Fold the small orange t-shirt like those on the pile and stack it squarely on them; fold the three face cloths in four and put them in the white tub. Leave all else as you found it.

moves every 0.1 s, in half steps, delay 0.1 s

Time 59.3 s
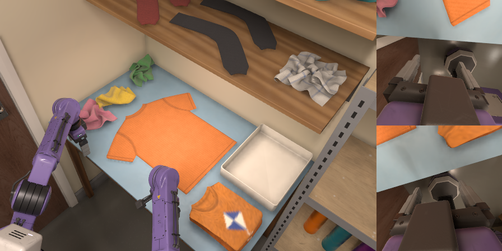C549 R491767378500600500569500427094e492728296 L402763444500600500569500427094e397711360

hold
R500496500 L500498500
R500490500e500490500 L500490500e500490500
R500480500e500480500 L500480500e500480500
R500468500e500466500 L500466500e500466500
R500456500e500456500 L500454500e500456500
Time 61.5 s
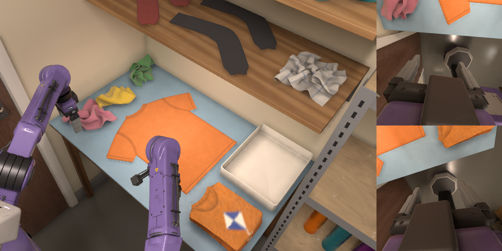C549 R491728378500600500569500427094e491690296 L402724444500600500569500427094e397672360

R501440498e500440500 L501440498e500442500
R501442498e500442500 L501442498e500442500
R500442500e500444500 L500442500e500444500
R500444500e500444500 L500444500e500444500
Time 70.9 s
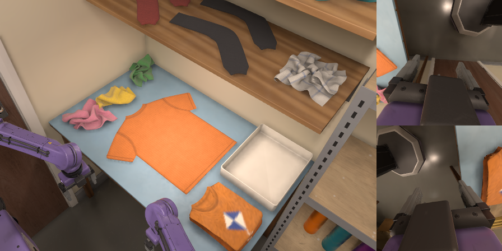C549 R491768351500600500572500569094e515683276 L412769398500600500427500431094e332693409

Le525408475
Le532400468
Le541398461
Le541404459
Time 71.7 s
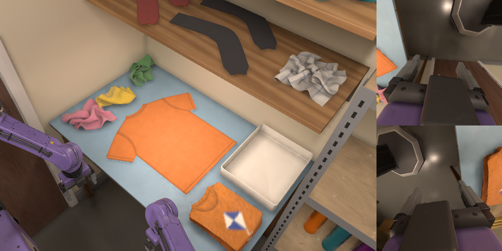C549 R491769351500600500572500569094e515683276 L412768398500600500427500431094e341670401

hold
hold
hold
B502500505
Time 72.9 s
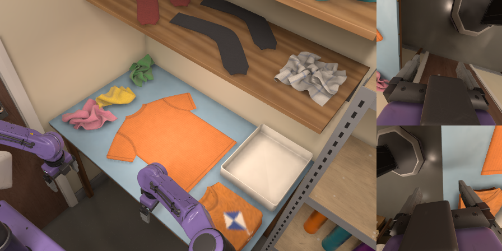C549 R479768388500600500550500587094e523683323 L390768410500600500450500413094e321670392

B527502572
B525502568
B522501559
B518501549
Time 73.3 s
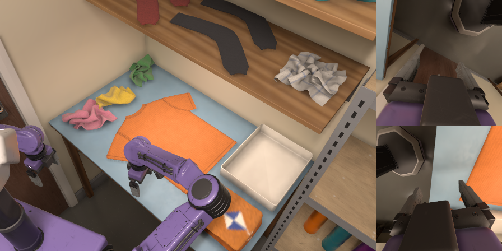C549 R465769411500600500531500595094e521683356 L373769415500600500469500405094e309670383

B514501538
B509501525
R501500496 L503498499
R503500497 B504500493
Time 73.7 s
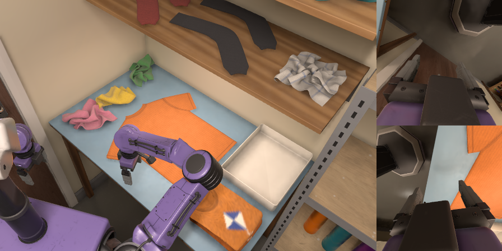C549 R458769419500600500524500597094e518683369 L366769416500600500476500403094e305670379

B510500477
R504500499 L504500501 B518500460
B525499447
R505502504 L506502506 B530499435
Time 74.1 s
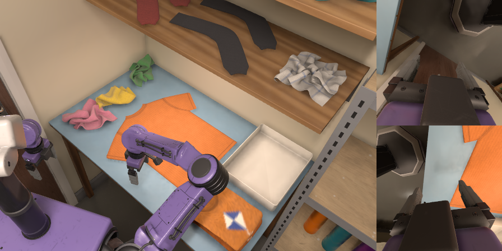C549 R470768420500600500533500594094e525683364 L378768426500600500467500406094e314670396

R504502499500502500500 B533498429
R503500497 L504498499500502500500 B534498426
B533498428
B530498434
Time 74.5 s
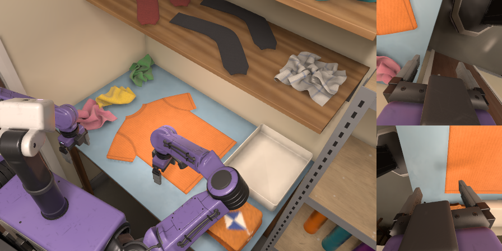C549 R495769418500600500553500585094e537683353 L407768444500600500448500415094e337669428

L498500499 B526498443
B520499456
B513499473
R496498499 B506500489
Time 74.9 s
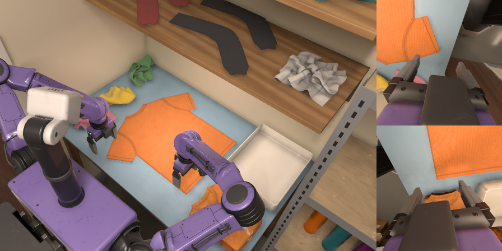C549 R511769415500600500564500577094e543683343 L427769452500600500436500423094e356670445

R494498500 L492498497500498500500
hold
R497498501500498500500
hold
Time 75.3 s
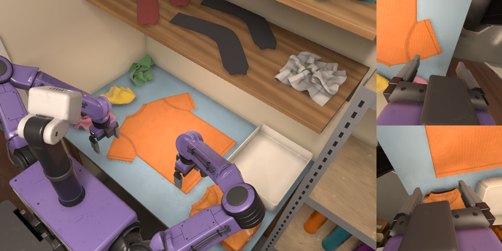C549 R510768415500600500564500577094e544683344 L427768452500600500437500423094e356669445

hold
hold
L500500500
hold
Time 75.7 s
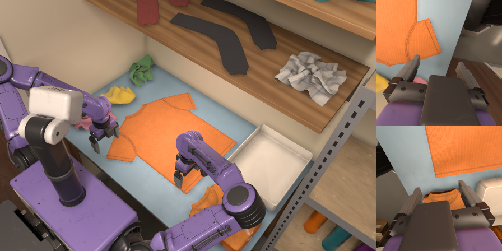C549 R511768415500600500563500578094e544683344 L427768452500600500437500423094e356669445

hold
R502506501500500500495 L501506503500500500495
R501514503500500500481 L500514506500500500481
R503528505 L502528513
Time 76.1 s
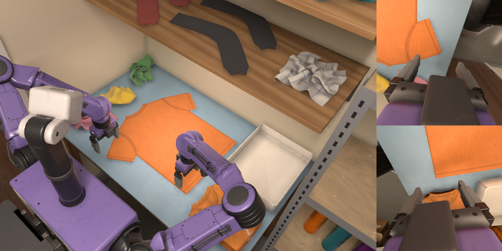C549 R511769415500600500563500578075e544683344 L427769452500600500437500423075e356670446

R504544508500500500482 L502544520500500500482
R507556511 L502556524
R506566508500502500482 L502566524500502500482e526528536
R504570508 L502570520e528532537
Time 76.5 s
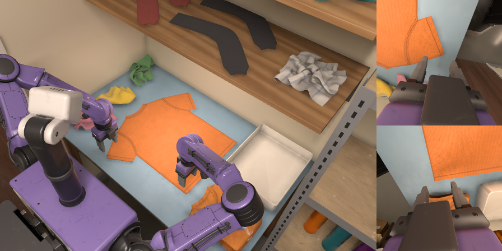C549 R511777416500600500563500577039e544687347 L427777456499600500437499423039e360672450

R503572505500502500497 L501572515501502498497
R501570503e504538520 L501570509
R502564501e505540516 L501564504
R502552501 L502550501
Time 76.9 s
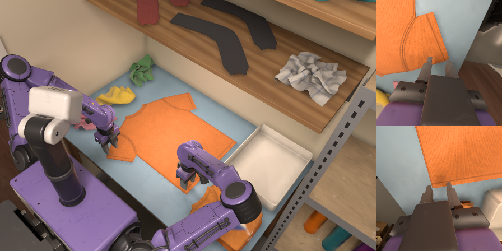C549 R512788417500600499564501577036e544692351 L427788458500600500436500423036e365677456

R500536500 L500536500
R500520500 L500520500
hold
R500504500
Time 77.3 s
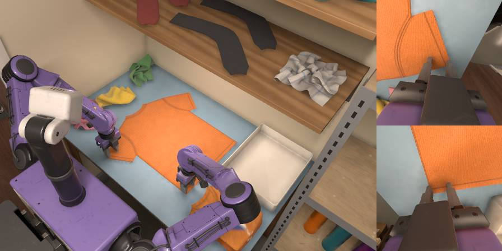C549 R512793417500600500564501577036e544695352 L427793458500600500436500423036e367679457

hold
hold
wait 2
R500502500 L500502500
R500504500 L500504500
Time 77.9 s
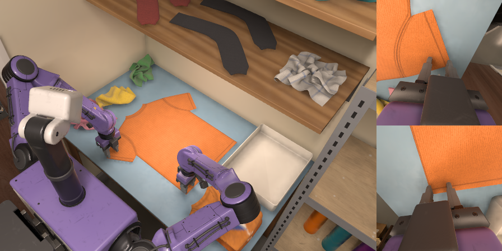C549 R512793417500600500564500577036e544695352 L427793458500600500436500423036e367679457

R500506500 L500506500
R500506500 L500506500
R500508500 L500506500
R500508500 L500506500
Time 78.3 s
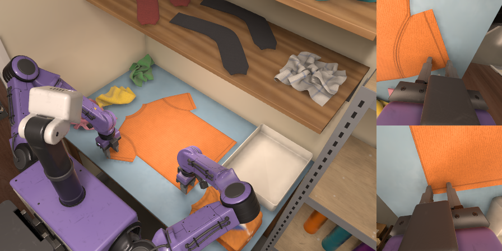C549 R512794417500600500564500577036e544696353 L428794458500600500436500423036e368680458

R500508500 L500506500
R500508500 L500508500
hold
L500506500
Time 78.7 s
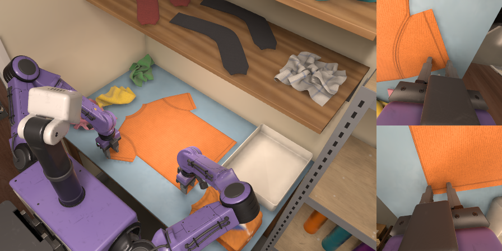C549 R512794417500600500564500577036e544696353 L428794458500600500436500423036e368680458

L500504500
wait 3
R500506500500500500495 L500504500499500502494
R502506501 L501504503
R503506503499500502495 L503504505499500502496
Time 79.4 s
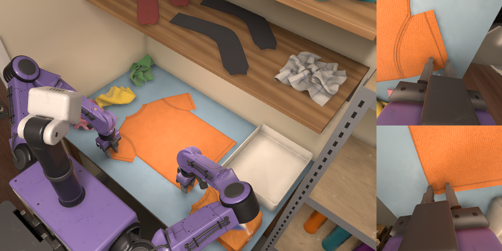C549 R512794417500600500564499577031e544696353 L428794457500600500436500423030e368680458

L504504506
R505506504499500502496 L504504506500500500495
R504506506 L506504508
R506506506498500499495 L504504508500500500496
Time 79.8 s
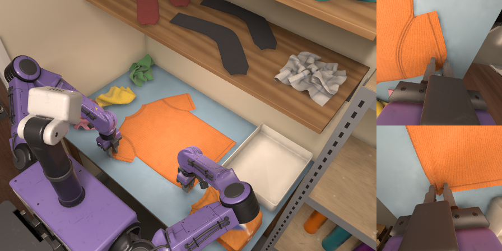C549 R512794418500600500564500577022e544696353 L428794458500600500436500423021e369680458

L506506508
R504506506500500500496 L504506508500500500495
R506506506 L506506508
R506506506500500500496 L504504508500500500496
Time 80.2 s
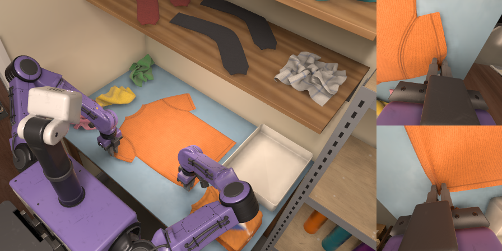C549 R513794419500600500564500577013e544696354 L429794459500600500436500423013e370680459

R506508506 L506506508
R506506506498500499497 L506506508500500500497
R506506506 L506506508
R506508506
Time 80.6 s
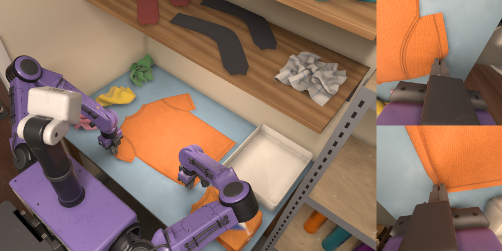C549 R514794419501600500564500577005e544696354 L430794460500600500436500423004e370680459

R505508504499500502500 L504506506
R503506503
hold
L501504503
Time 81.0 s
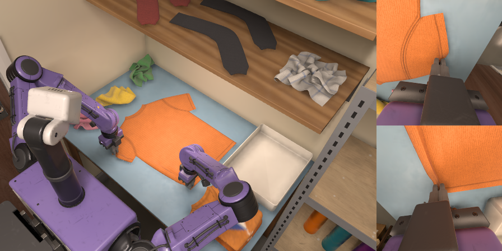C549 R514794420500600500564500577005e544697354 L430794460500600500436500423004e370680459

hold
L499506502
hold
hold
hold
R502508501
hold
hold
R502506501
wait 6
R502508501
hold
R502506501
hold
hold
hold
R502508501
hold
hold
R502506501
hold
hold
hold
hold
R502508501
hold
hold
R502506501
hold
hold
hold
R502508501
hold
R502506501
hold
hold
R502508501
hold
hold
R502506501
hold
hold
hold
R502508501
hold
hold
R502506501
hold
hold
L501502503
R504502501 L501496503
R504498501 L503484505
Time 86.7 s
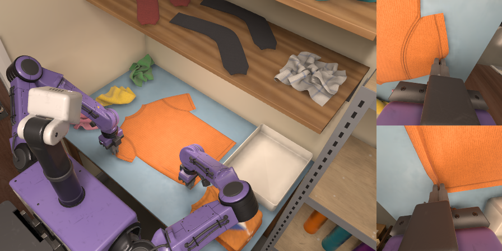C549 R514794420500600500564500577005e544696354 L430794460500600500436500423004e370680459

R503494503 L503470505
R503488503 L506458506
R501482503 L506450506
R503480503 L509448511
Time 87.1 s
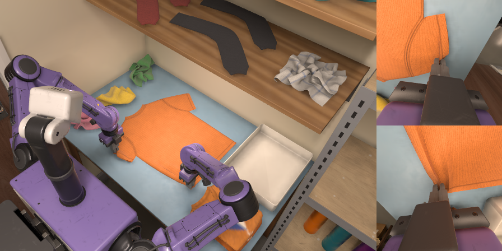C549 R515793420500600500564500577005e543696354 L431789461500600500436500423004e368677457

R503480503 L512448515
R504480506 L516448520e491488489
R506480506 L520450523e496490492
R508482509 L523452525e500492494
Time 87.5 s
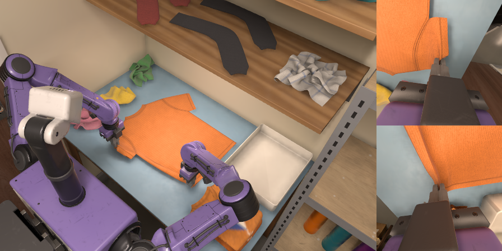C549 R515790421500600500564500577005e543694353 L433781464500600500436500423004e366675455

R508482509 L525454527e506490496
R508484509 L528458530e511492497
R509484509 L529460533e515492501
R509486509 L530464535e518494502
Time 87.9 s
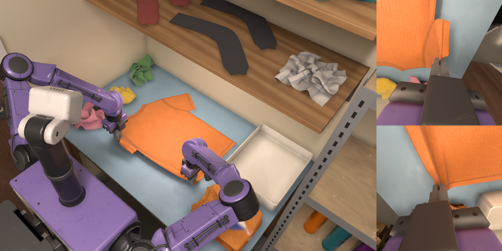C549 R516787422500600500564500577005e543693353 L436774468500600500436500423004e368673454

R509488511 L532466538e522494503
R511488512 L532470538e526496504
R511488512 L533474539e530498506
R511490512 L535478541e531500508
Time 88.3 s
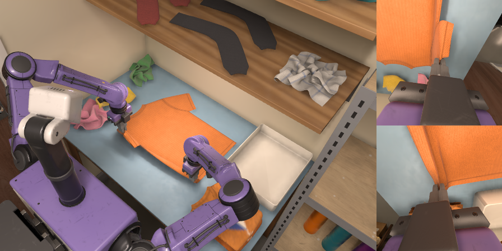C549 R518785424500600500564500577005e543693353 L441769474500600500436500423004e371673455

R511492512 L535480541e533502509
R510494514 L536484544e535504510
R512494515 L536486544e537506510
R512496515 L538490544e540508511
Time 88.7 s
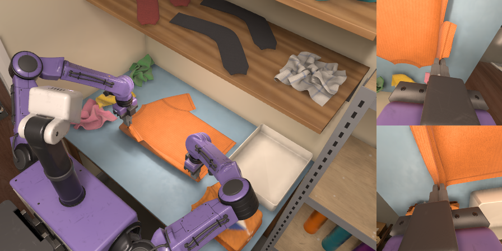C549 R519784426500600500564500577005e543693354 L447766481500600500436500423004e377673456

R513496513 L538494544e540510511
R511498512 L538498544e542514512
R513500513 L538502544e542516512
R510500514 L538504544e544518513
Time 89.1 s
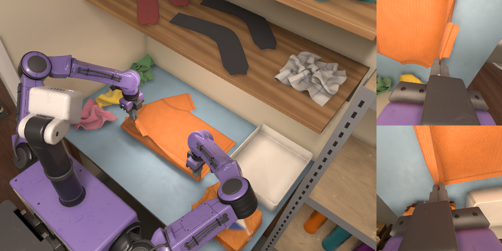C549 R521783428500600500564500577005e542694355 L452765488500600499436499423004e383675458

R512502515 L538508544e544520513
R512502515 L537512542e544522513
R513504513 L535514541e544526513
R511504512 L532516538
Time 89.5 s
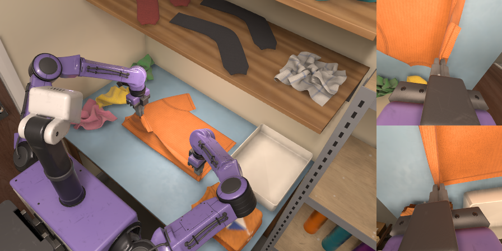C549 R523783431500600500564500577005e542695356 L458766495500600499436499423004e391678460

R508506509 L528518535
R506504508 L523516527
R504504506 L515512518
L509506509
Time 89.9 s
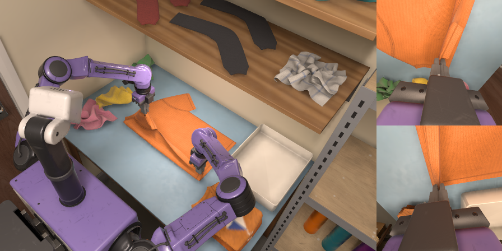C549 R524784432500600500564500577005e541696357 L463769500500600499436499423004e396682461

hold
hold
hold
hold
hold
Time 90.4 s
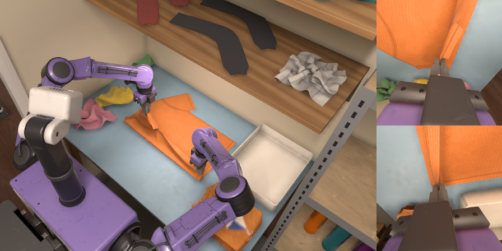C549 R525784433500600500564500577005e541696358 L463769501500600500436500423004e396682462

hold
hold
hold
hold
hold
hold
hold
hold
hold
hold
hold
L500500500
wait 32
L501504503
R500502500 L504508506
R501504503 L509518509
R503508503 L512526515
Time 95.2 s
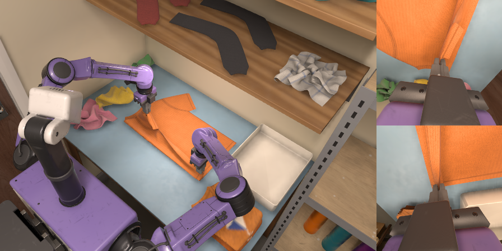C549 R525785433500600500564500577005e541696358 L464770501500600500436500423003e397683462

R505510504 L516534520
R505514504 L520540523
R504514506 L523544527
R504514506 L523546527
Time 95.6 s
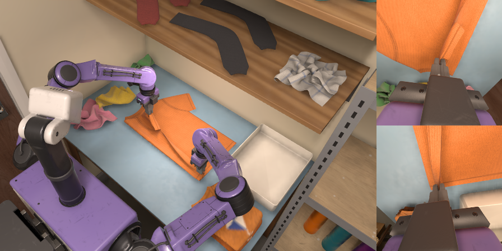C549 R525786433500600500564500577005e541697358 L467776505500600499436500423003e402688463

R504514506 L525546527
R504514506 L523546527
R504516506 L525546527
R504516506 L522546528
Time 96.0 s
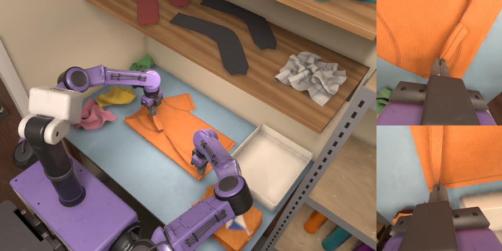C549 R526789434500600500564500577005e541699360 L470784509500600499436499423003e408695464

R505514504 L523542527
R505512504 L520538523
R503510503 L515528518
L511520512
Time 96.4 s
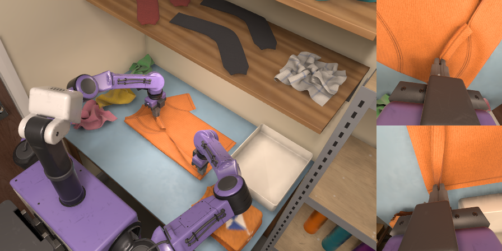C549 R527791435500600500564500577005e540700360 L474790513500600499436499423003e414703463

hold
R500502500 L503506503
L501502503
hold
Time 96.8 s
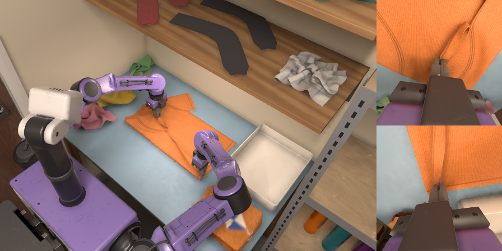C549 R527791435500600500564500577005e540700361 L474791514500600500436500423004e415705463

hold
hold
R503500503500500500504 L503502503502500501505
R504500506500500500523 L504502506502498501524
R511502512 L511502512
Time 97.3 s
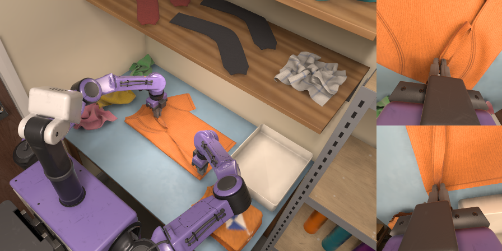C549 R527791436500600500564500577028e540701361 L475791514500600500436500423028e416705463

R516502516500498500511 L516502516500500500511
R520502522e496520511 L520500522503500499500
R525502527500500500504 L523500525508500494504
R525502532 L525500527511500491500
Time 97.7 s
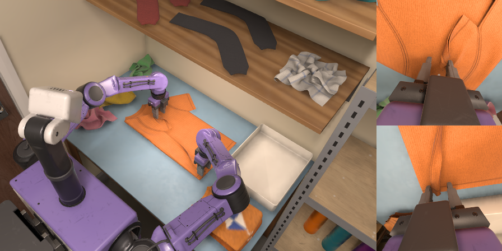C549 R530792439500600500564501577043e539703363 L477791517501600501436501423043e420709461

R528500535501500498504 L524500529515500488504
R527500534 L524500529517500487500
R527498534500500500503 L522500528518500485503
R524500529 L521500524518500485500
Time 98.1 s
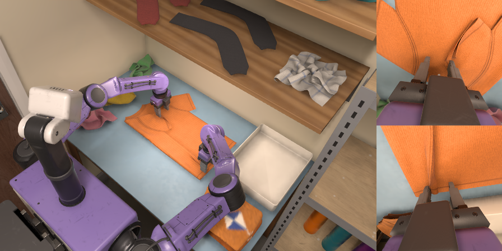C549 R534792444500600499564501577050e537706366 L481792522507599509437512424050e420710461

R521498526502500501500 L518498521517500487500
R518492521 L515494518515500488500
R515486518 L513486517515500488500
R514474515 L511476516515500488500e478478509
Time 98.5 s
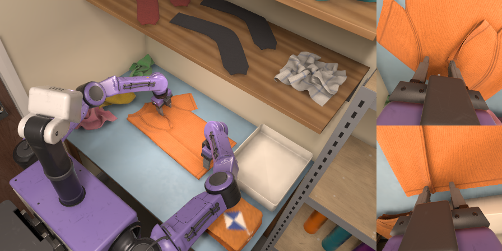C549 R537791448500600500564500577050e535708369 L484791525514597518438523425050e418707462

R512466515 L510468514512500489500e479472506
R509460511 L509460509512500489500e477468507
R506460508 L508460507509500491500e482466503
R503466503 L505466504509500492500
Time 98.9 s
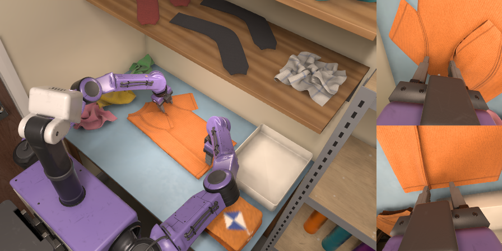C549 R539785450500600500564500577050e534706369 L485785527519595524439531427050e415702463

R503474503 L504476501
L501486503
R500494500
hold
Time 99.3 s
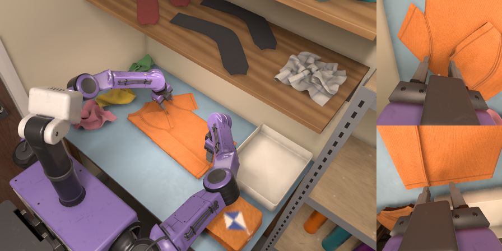C549 R539782450500600500564500577050e534705369 L486783527521594527440534428050e414699463

L500498500
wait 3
R500498500
Re501506498 L500498500e497502501
Re501510498 Le496506501
Re501516496 Le494512500
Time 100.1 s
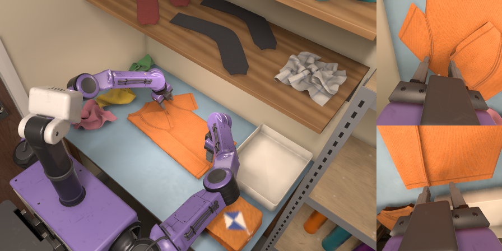C549 R539782450500600500564500577050e534705369 L486782527521594527440534428050e414700463

Re501518496 Le492516497
R500498500e500522494 Le492520497
Re499524496 Le491522497
Re499524496 Le492524497
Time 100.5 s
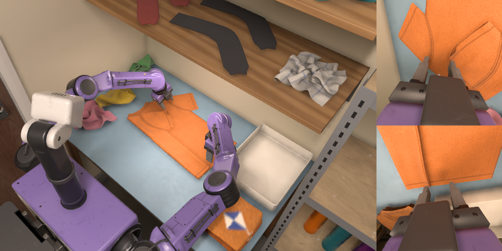C549 R539782450500600500564500577050e534708368 L486782527521594527440534428050e412703462

R500500500e499522496 L500500500e492522497
Re499518497 Le497516497
hold
hold
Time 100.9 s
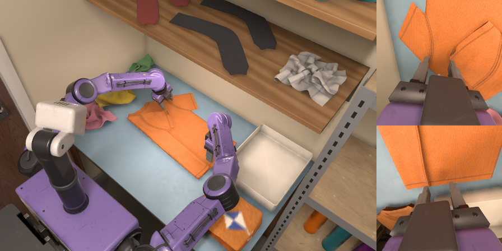C549 R539782450500600500564500577050e534711368 L485782527521594527440534427050e412705462

hold
hold
hold
R499500497 L499502497
R497500497 L497500495 B502500500
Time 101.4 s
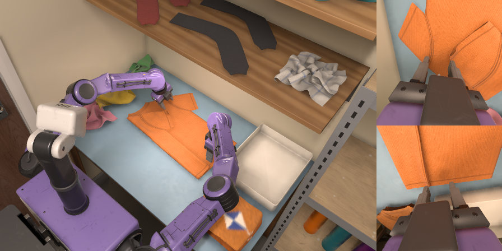C549 R539782450500600500564500577050e534712368 L486782527521594527440534428050e412705462

R496500494 L496500494 B503500500
R494500492 L494500494 B505500500
R491502489 L491502491 B506500500
R488500485 L487500487 B507500499
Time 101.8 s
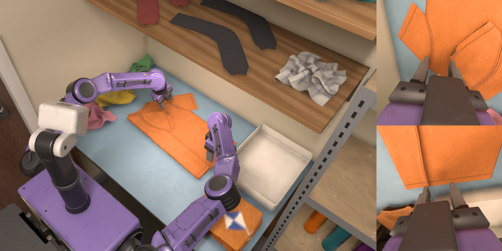C549 R539782451500600500564500577050e536711368 L486782528521594527440534428050e412704463

R487500483 L487500483 B508500499
R484500480 L484498480 B510500499
R481500481 L480500478 B511500500
R478500478 L478500478 B511500499
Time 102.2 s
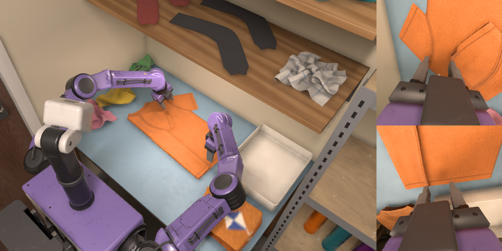C549 R540782451500600500564500577050e540709369 L486782528521594527440534428050e411701466

R477500475 L475500475 B512500499
R476500471 L476498471 B514500499
R474500470 L474500470 B515500500
R474502470 L472502470 B515500500
